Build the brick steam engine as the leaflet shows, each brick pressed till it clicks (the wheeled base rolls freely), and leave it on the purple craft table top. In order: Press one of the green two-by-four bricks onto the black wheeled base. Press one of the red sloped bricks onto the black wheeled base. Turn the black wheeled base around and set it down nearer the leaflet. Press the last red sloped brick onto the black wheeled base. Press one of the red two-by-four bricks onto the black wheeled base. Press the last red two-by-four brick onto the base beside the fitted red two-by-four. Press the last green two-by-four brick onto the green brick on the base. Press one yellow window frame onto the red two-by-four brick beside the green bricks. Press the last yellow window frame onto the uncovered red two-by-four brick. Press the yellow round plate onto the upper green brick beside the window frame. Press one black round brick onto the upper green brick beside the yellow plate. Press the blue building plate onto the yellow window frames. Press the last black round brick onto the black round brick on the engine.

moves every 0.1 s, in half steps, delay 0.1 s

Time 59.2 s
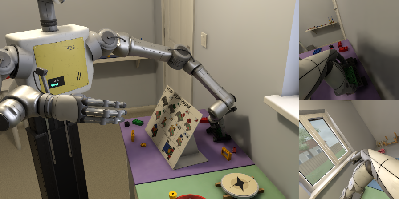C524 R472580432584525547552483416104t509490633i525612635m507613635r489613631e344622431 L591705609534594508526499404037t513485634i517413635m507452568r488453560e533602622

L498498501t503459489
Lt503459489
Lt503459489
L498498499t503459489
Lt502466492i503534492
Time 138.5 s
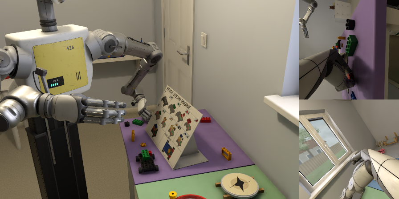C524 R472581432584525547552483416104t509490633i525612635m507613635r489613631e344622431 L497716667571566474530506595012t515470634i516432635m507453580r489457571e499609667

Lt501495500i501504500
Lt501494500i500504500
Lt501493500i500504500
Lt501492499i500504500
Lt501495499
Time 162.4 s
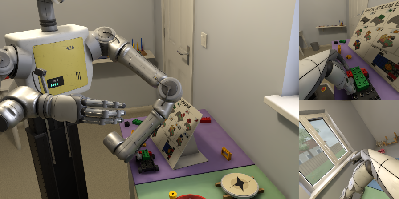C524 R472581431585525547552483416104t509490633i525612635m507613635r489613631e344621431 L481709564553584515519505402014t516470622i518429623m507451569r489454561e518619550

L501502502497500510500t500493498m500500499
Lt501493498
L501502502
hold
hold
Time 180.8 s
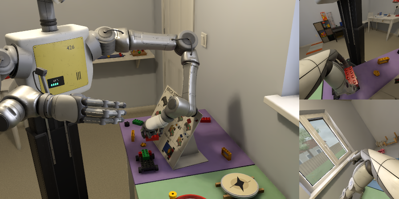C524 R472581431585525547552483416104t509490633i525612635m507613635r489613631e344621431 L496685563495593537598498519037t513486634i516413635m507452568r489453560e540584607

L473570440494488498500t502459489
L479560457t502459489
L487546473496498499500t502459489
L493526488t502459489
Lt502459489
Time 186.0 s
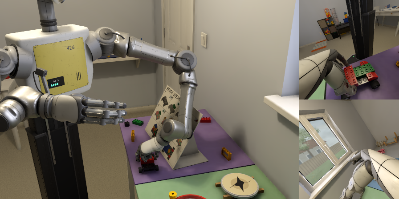C524 R472581431584525547552483416104t509490633i525612635m507613635r489613631e344621431 L490706550494594533597498523041t512488634i518410635m507452568r489453560e537602595

L499482498t499504500i500496500m500500501r500500501
L499462489t498509500i499492500m500501506r500502505
L501436482t499510500i499490500r500501505
L502412480t499506500i499494500m500500507r500501506
L510402493499496502500i499498500m500500506r500501506
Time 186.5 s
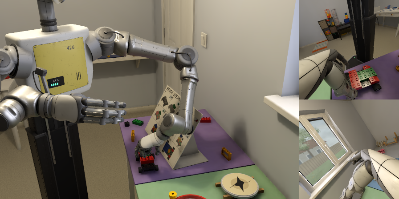C524 R472580431584525547552483416104t509490633i525612635m507613635r489613631e344621431 L490696547494594533597498523054t511497634i517400636m507453574r489455565e539597595

L522402517499488504500m499500505
L531408536498480506500i500501500r500501503
L535416545498474508500e494436586
L538426550497472510500m500500501
L538430550496470507500
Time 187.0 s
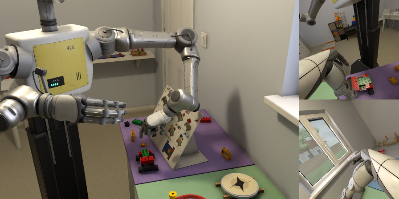C524 R472580432584525547552483416104t509490633i525612635m507613635r489613631e344621431 L497671553486595529593503538055t511498634i516400636m506453580r489456571e540579611

L536432550496468507500
L535432552494466505500
L536434554494466505500
L536436554494468505500
L538440555495468503500
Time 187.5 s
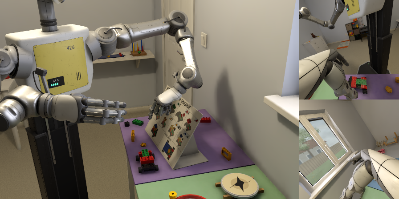C524 R472580432584525547552483416104t509490633i525612635m507613635r489613631e344621431 L507653566474595518577509563055t511498634i516400636m506453580r489456571e531563636

L540444557496466501500
L541448560496466501500
L541454562496466501500
L542460564496466499500
L543466567496466499500
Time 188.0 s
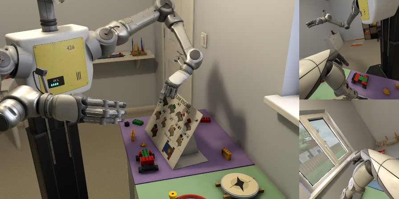C524 R472580432584525547552483416104t509490633i525612635m507613635r489613631e344621431 L518640580470595505555514582055t511498634i516400636m506453580r489456571e515547654

L545474567496466499500
L545480567497466497500
L543488567497466497500e460478524
L543496567497466495500
L543504567499466496500
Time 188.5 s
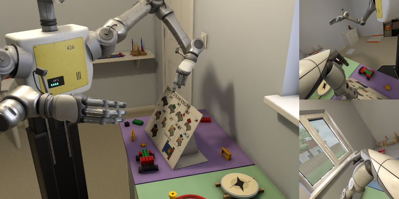C524 R472580432584525547552483416104t509490633i525612635m507613635r489613631e344621431 L530634597472596491527517595055t511498634i516400636m506453580r489456571e502537662

L541512566499466496500
L540518564499464496500
L539522561502464494500
L537524559502466494500
L536528556502466494500
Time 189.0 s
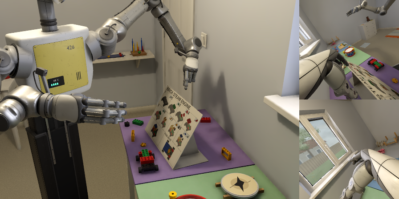C524 R472580432584525547552483416104t509490633i525612635m507613635r489613631e344621431 L542639614480596483495517598055t511498634i516400636m506453580r489456571e497535665

L534530556504464495500
L533532553504464495500
L531534553504466495500
L531534553506464495500
L531534551506464495500
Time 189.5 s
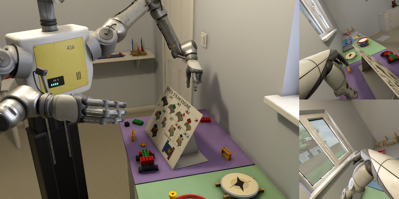C524 R472580432584525547552483416104t509490633i525612635m507613635r489613631e344621431 L553647629489597479465516592055t511498634i516400636m506453580r489456571e497536665

L528536548506464495500e517506490
L526538547507464496500e525506484
L524540548507464498500e525508484
L522540546507464498500e522512488
L520540545507464498500
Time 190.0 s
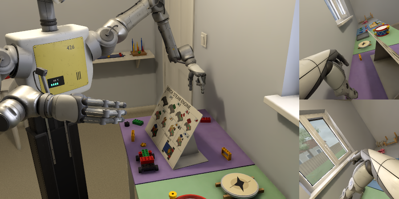C524 R472581432584525547552483416104t509490633i525612635m507613635r489613631e344621431 L561658643498598482437513576055t511498634i516400636m506453580r489456571e502539663

L519542541509464498500
L518542540509464498500
L514546537508462500500
L512546537508462500500
L509548534508464500500
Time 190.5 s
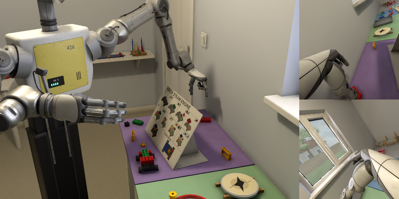C524 R472580432584525547552483416104t509490633i525612635m507613635r489613631e344621431 L567671656503599489413509548055t511498634i516400636m506453580r489456571e509545660

L509548534510464501500
L510548532510464503500
L510548530509462505500
L511552526507464504500e531542480
L516558523507464504500e534552476
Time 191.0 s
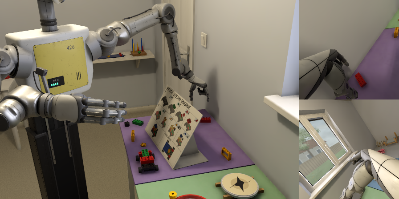C524 R472580432584525547552483416104t509490633i525612635m507613635r489613631e344621431 L570682665503600496402504520055t511498634i516400636m506453580r489456571e515552656

L523564513507472504500
L534568485503484503500
L534562468
L528548468502498501500
L515530477
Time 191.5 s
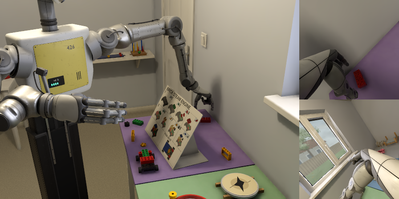C524 R472581432584525547552483416104t509490633i525612635m507613635r489613631e344621431 L577699664501600499400501504055t511498634i516400636m506453580r489456571e524567649

L505512489
hold
hold
hold
hold
L496520499t500499500
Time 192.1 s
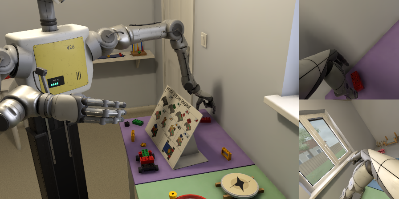C524 R472580432584525547552483416104t509490633i525612635m507613635r489613631e344621431 L579702662501600500400501503055t511498634i516400636m506453580r489456571e526572646

L496544499t501496500i500503500
L496550499
L498540499t501496500i500503500
L498528499501500498500t501496500i500503500
L498516501t501496500i500503500
